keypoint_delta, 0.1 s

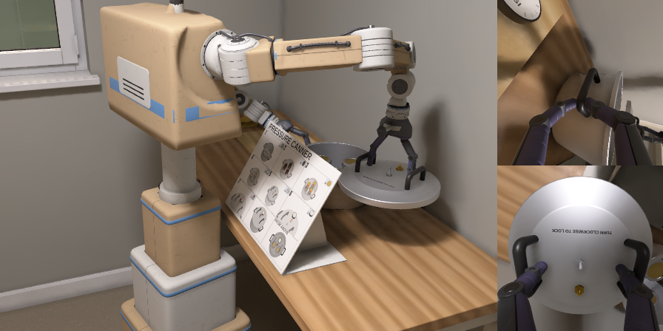R 398 590 1336, 0 100 0, -71 0 71, 109, tips 0 -60 147, 0 65 149. L 217 709 1736, 78 50 -36, 46 -86 -21, 8, tips 0 13 146, 0 -11 146. Base. Camera 801, 1 40 91, 100 -1 0

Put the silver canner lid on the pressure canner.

R484483538527500505472499495t500475491i500536480 L499500500497507502504493499t500484493i500520490 B500500500
